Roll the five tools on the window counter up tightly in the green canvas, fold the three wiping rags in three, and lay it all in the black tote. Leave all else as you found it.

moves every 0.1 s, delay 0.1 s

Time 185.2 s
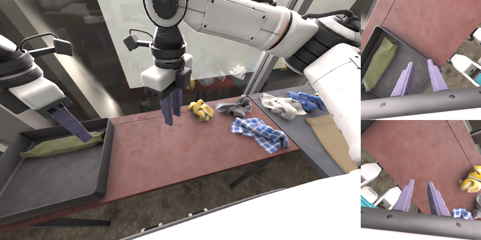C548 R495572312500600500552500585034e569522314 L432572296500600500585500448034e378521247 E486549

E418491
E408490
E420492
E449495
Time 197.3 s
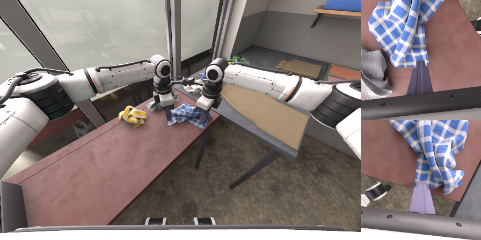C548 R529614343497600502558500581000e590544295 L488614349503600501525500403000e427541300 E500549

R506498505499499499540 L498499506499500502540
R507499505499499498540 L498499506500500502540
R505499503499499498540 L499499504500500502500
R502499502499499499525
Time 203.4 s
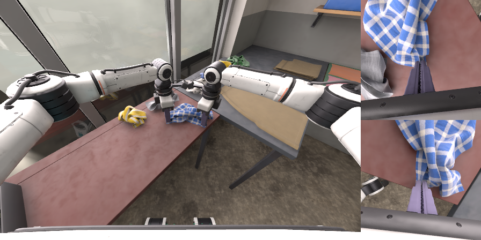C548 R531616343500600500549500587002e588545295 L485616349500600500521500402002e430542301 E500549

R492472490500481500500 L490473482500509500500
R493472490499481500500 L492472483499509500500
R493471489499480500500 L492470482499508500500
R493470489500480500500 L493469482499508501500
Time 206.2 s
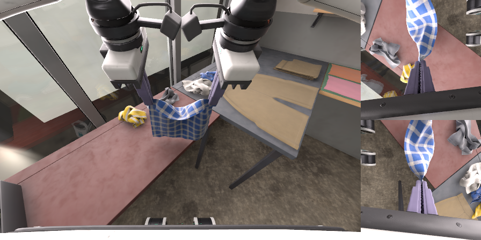C548 R526559318500597526501474597002e597512287 L478559318500597525499525403002e406511289 E500549

hold
hold
hold
hold
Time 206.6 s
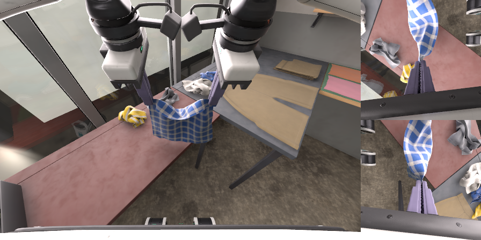C548 R526559318500597526501474597002e597512287 L478559318500597525499525403002e406511289 E500549

hold
hold
hold
hold
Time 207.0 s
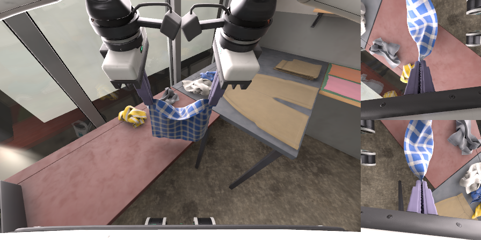C548 R526559318500597526501474597002e597512287 L478559318500597525499525403002e406511289 E500549

hold
hold
hold
hold
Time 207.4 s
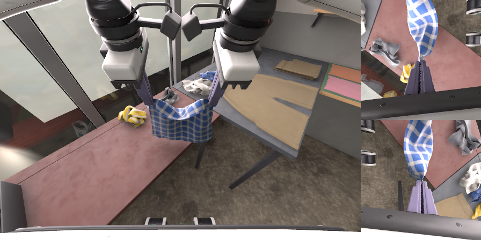C548 R526559318500597526501474597002e597512287 L478559318500597525499525403002e406511289 E500549

hold
hold
hold
hold
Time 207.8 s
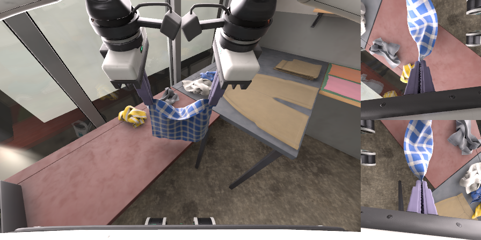C548 R526559318500597526501474597002e597512287 L478559318500597525499525403002e406511289 E500549

hold
hold
hold
hold
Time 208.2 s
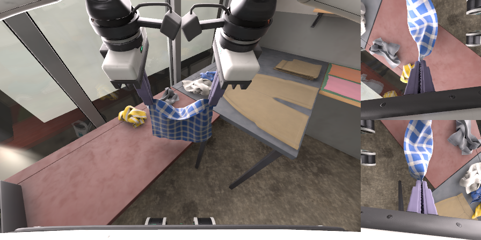C548 R526559318500597526501474597002e597512287 L478559318500597525499525403002e406511289 E500549

hold
hold
hold
hold
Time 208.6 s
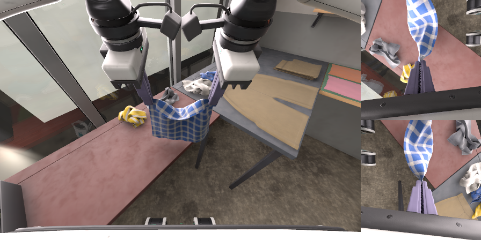C548 R526559318500597526501474597002e597512287 L478559318500597525499525403002e406511289 E500549

hold
hold
hold
hold
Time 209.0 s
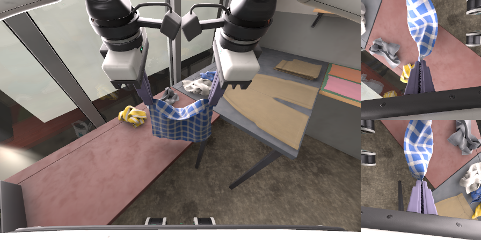C548 R526559318500597526501474597002e597512287 L478559318500597525499525403002e406511289 E500549

hold
hold
hold
hold
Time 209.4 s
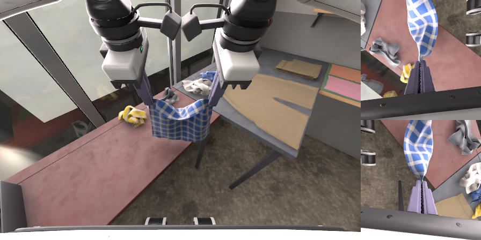C548 R526559318500597526501474597002e597512287 L478559318500597525499525403002e406511289 E500549

hold
hold
hold
hold
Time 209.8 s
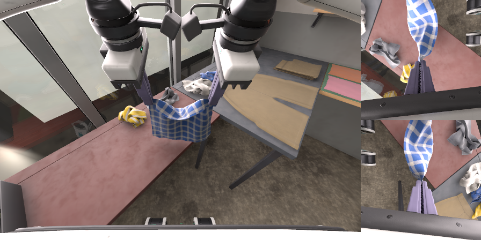C548 R526559318500597526501474597002e597512287 L478559318500597525499525403002e406511289 E500549

hold
hold
hold
B500500502
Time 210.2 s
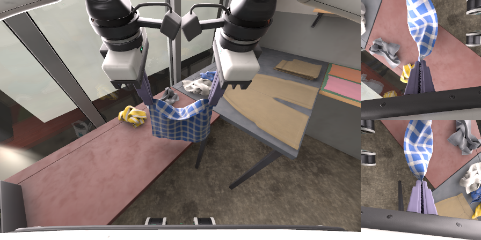C548 R526559318500597526501474597002e597512287 L478559318500597525499525403002e406511289 E500549

B500500509
B500500519
R499500500 L499500500 B500500531
B500500542
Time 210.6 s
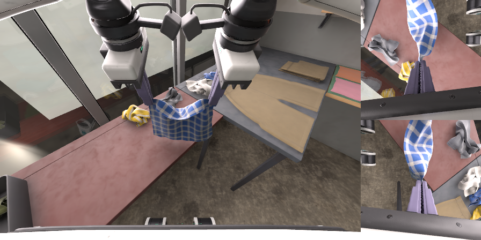C548 R526559318500597526501474597002e598512286 L478559318500597525499525403002e407511290 E500549

L499500500 B500500551
R499500500 L499500500 B500500559
B500500566
B500500571
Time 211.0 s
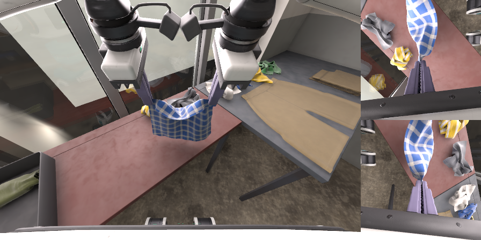C548 R525559318500597526501474597002e599512285 L478559318500597526499526403002e407511291 E500549

B500500575
B500500577
R499500500 B500500577
B500500575
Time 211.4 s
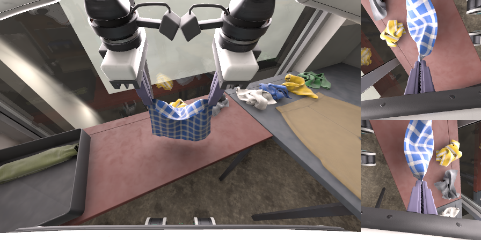C548 R525559318501597525501474597002e599512285 L478559318500597526499526403002e408511291 E500549

R500500500 B500500572
B500500567
B500500561
B500500552
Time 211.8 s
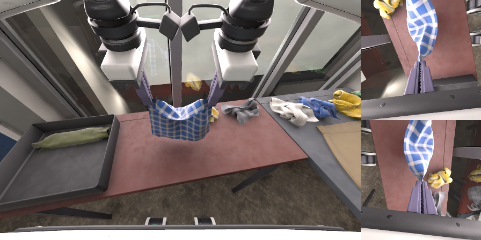C548 R525559318501597526501474597002e599512285 L478559318500597526499526403002e407511291 E500549

B500500543
R501500500 B500500533
B500500522
R501500500 L501500500 B500500510
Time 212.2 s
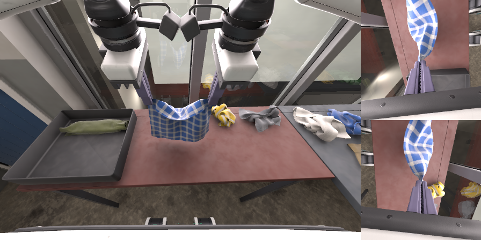C548 R525559318501597526501474597002e598512287 L478559318500597526499526403002e406511290 E500549

hold
R501500500
hold
L500500500
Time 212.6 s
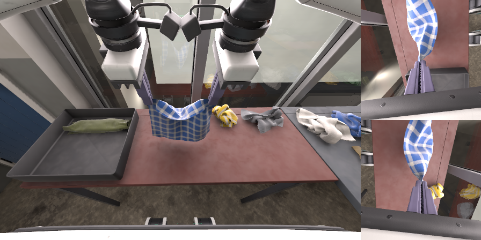C548 R526559318500597526501474597002e597512288 L478559318500597526499526403002e406511289 E500549

hold
hold
hold
hold
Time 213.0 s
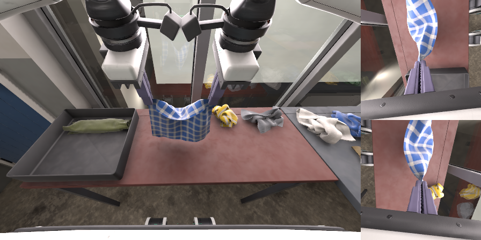C548 R526559318500597526501474597002e597512288 L478559318500597526499526403002e406511289 E500549

R502501487497500500500 L497501487497500500500
R504502474494499500500 L494502473494499500500
R504502469493499500500 L492502468493499500500
R504502469493500500500 L492502469493499500500
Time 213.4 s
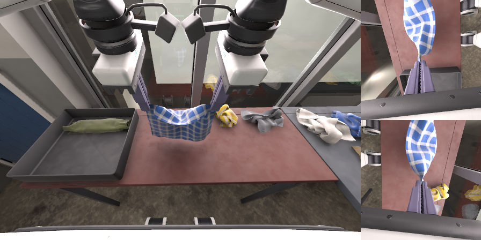C548 R527560311500598521500479598002e598512287 L476560311500598521500521402002e404511288 E500549

R504502470493500500500 L493502469493500500500
R505502470492499499500 L493502469493500500500
R504502470492499499500 L493502469492499500500e492498494
R504502470493499500500 L493502469492499500500
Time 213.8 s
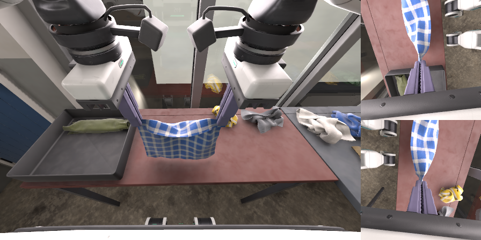C548 R528561298500599510500490599002e601513286 L473561297500599511500511401002e400512286 E500549

R504502470493499500500e505498496 L493502469493499500500
R504502472493500500500 L494502471493500500500
R502501483495500500500 L496501482495500500500
R501501494
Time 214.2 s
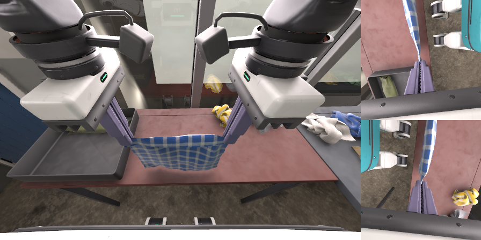C548 R530562285500600501499499600002e603512284 L470562285500600501501501400002e397512284 E500549

hold
hold
hold
hold
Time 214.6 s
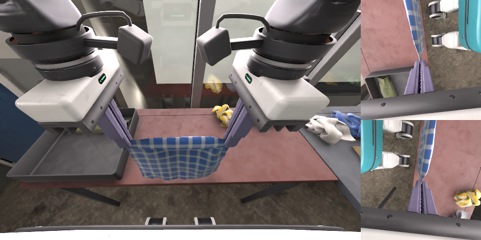C548 R530562285500600500499500600002e603513284 L470562284500600500501500400002e397512284 E500549

hold
hold
hold
hold
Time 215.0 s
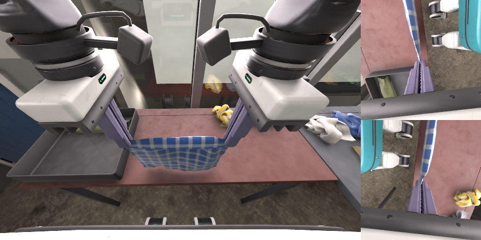C548 R530562285500600500499500600002e603513284 L470562284500600500501500400002e397512284 E500549

hold
hold
hold
hold
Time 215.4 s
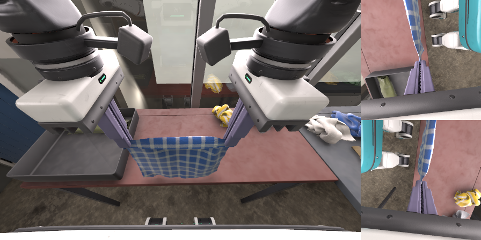C548 R530562285500600500499500600002e603513284 L470562284500600500501500400002e397512284 E500549

hold
hold
hold
hold
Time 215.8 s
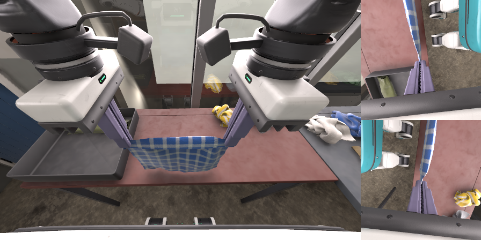C548 R530562285500600500499500600002e603513284 L470562284500600500501500400002e397512284 E500549

hold
hold
hold
hold
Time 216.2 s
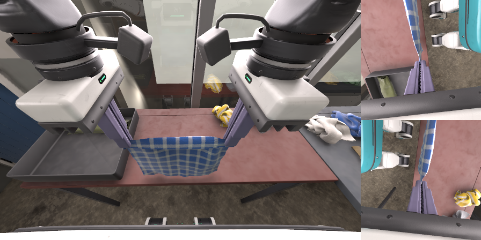C548 R530562285500600500499500600002e603513284 L470562284500600500501500400002e397512284 E500549

hold
hold
hold
hold
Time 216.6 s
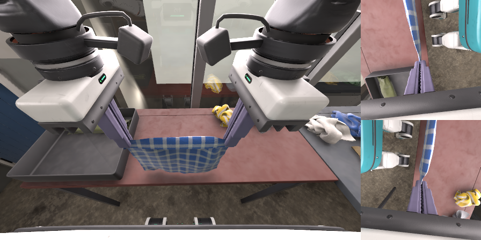C548 R530562285500600500499500600002e603513284 L470562284500600500501500400002e397512284 E500549

hold
hold
hold
hold
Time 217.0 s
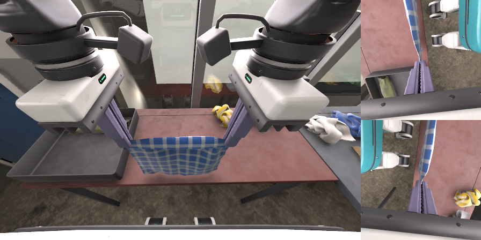C548 R530562285500600500499500600002e603513284 L470562284500600500501500400002e397512284 E500549

hold
hold
hold
hold
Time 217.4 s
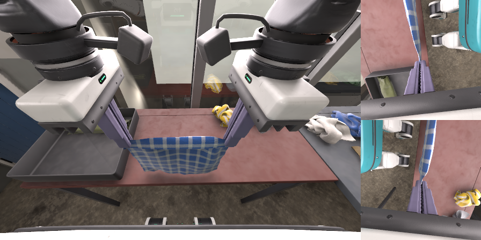C548 R530562285500600500499500600002e603513284 L470562284500600500501500400002e397512284 E500549

hold
hold
hold
hold
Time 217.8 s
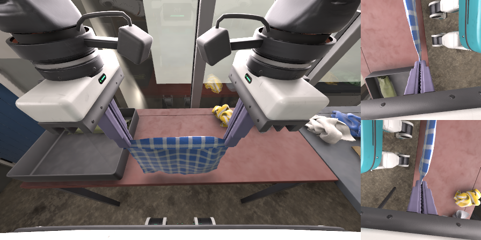C548 R530562285500600500499500600002e603513284 L470562284500600500501500400002e397512284 E500549

hold
hold
hold
hold
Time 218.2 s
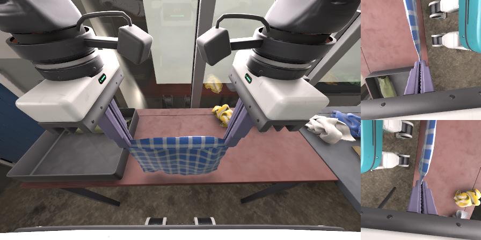C548 R530562285500600500499500600002e603513284 L470562284500600500501500400002e397512284 E500549

hold
hold
hold
hold
R500508504 L500508504
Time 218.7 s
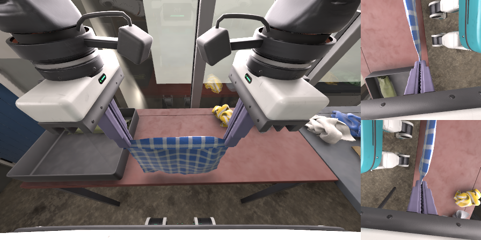C548 R530562285500600500499500600002e603513284 L470562284500600500501500400002e397512284 E500549

R500516508 L500517508
R500520512 L499521511
R500521513 L499520513
R499521515 L499521515
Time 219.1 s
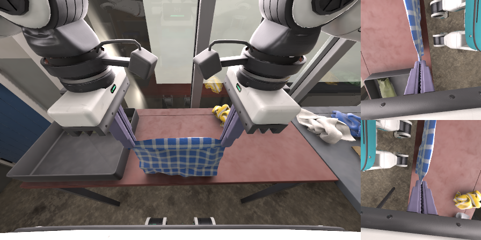C548 R530569289500600500499500600002e603516285 L470569288500600500501500400002e396515285 E500549

R500522517 L500522517
R500522519 L500522520
R500523521 L500522521
R500523523 L499523522
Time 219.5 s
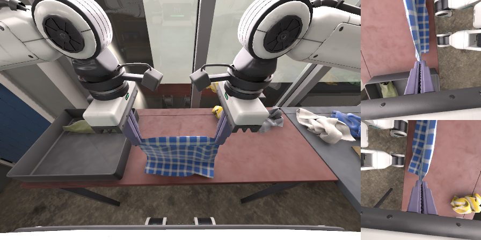C548 R530578296500600500499500600002e603522287 L470579296500600499501499400002e396522286 E500549

R499522523e498509503 L499523523
R499522523 L499522524
R500522524 L500522525
R500522526 L500522526e505507504
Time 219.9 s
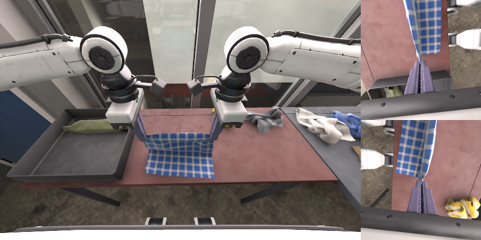C548 R530589307500600499499501600002e602527288 L470589306500600499501499400002e397528288 E500549

R500521527 L499521526
R499520527 L499519527
R499518527 L499518528
R500517528502500500500 L500517528502500500500
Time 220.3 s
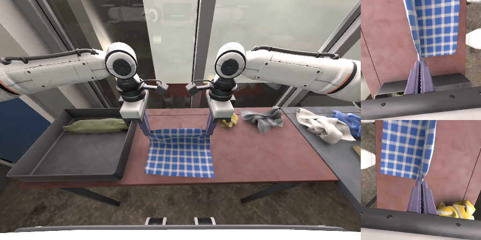C548 R529598318500600499499501600002e600533290 L470598318500600499501499400002e399531290 E500549

R500516528504500500500 L500516527504500500500
R500514528505500500500e495504503 L499514527505500500500
R499513528504500500500e493502504 L499513528505500500500
R499512528504500500500 L499512529504500500500
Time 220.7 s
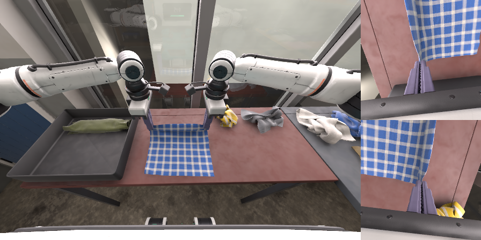C548 R530605331500600504499496600002e596536292 L469604330500600504500504400002e403535292 E500549

R500510527504500500500 L499511527504499500500
R500506517 L500506517
hold
R500500500501500500500
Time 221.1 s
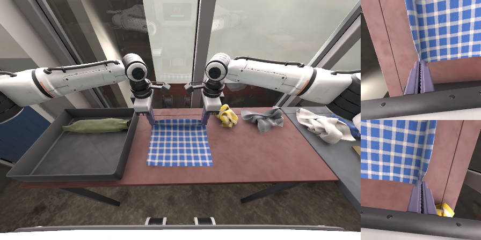C548 R529608340500600508499492600002e593537294 L469608339500600508501508400002e406537293 E500549

hold
hold
R500500495498500500500 L500500496497500500500
R500500491495500500500 L500500491495500500500
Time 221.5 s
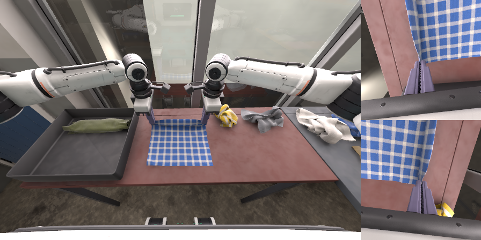C548 R529608340500600508499492600002e593537294 L469608339500600508501508400002e406537293 E500549

R501501490494500500500 L500501489494500500500
R500501490494500500500 L500502489495500500500
R500503489 L500504489497500500500
R500505488 L500505488
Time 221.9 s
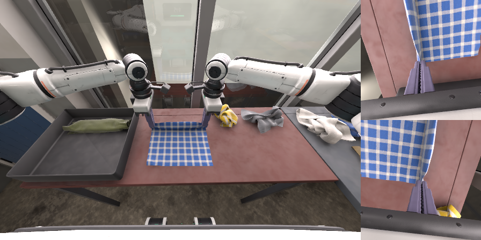C548 R529608335500600501499499600002e593538294 L469609335500600501501501400002e406538294 E500549

R501507488 L500507489e496499498
R501509490 L500509490
R500510492499500500500 L500509492499500500500
R500510493 L500510493
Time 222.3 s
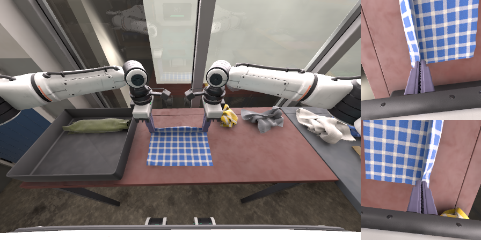C548 R529612330500600500499500600002e595540293 L469612330500600500501500400002e404538293 E500549

R500510495 L500510495
R500508497 L500508497
R500504499 L500505499
R501503499500500500510 L500502499500500500510
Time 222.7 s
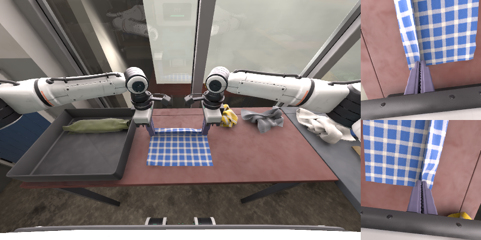C548 R529615329500600500499500600002e595542293 L470615328500600500501500400002e404540292 E500549

R501503498500500500507 L500502498500500500507
R500502497500500500516 L500502498500500500516
R500501497 L500501496
R500500495500500500524 L500500494500500500521
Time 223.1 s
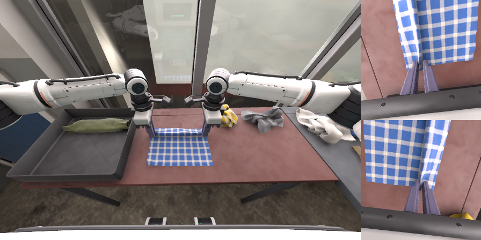C548 R530616328500600500499500600009e596542292 L470616327500600500501500400009e403540292 E500549

R500499492 L500499492
R500499490500500500520 L500499491500500501539
R500499491e502497499 L500499491
R500499493e502497499 L500500492
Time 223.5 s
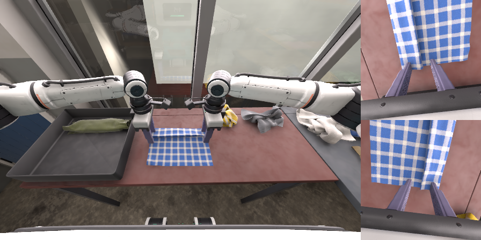C548 R530616324500600500499500600048e597542292 L470616324500600500501500400048e402540292 E500549

R500500496e500499500
R500501498e500500500 L500500499
hold
hold
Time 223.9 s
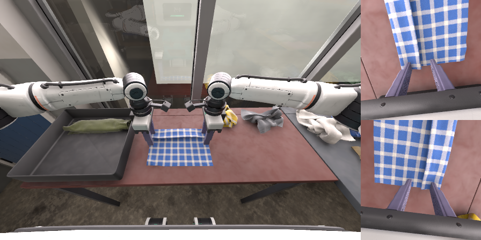C548 R530616322500600500499500600048e598542291 L469616322500600500501500400048e402541291 E500549

hold
R501493499 L501493498
R503486497500500500496 L502486496500500500496
R503486494 L502487494
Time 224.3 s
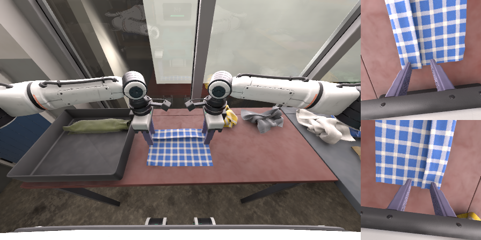C548 R530614322500600500499500600048e598541291 L470614321500600500501500400048e402540291 E500549

R502492490 L502492490
R501498478 L501498479
R501502467 L501502467
R500505462 L500505462
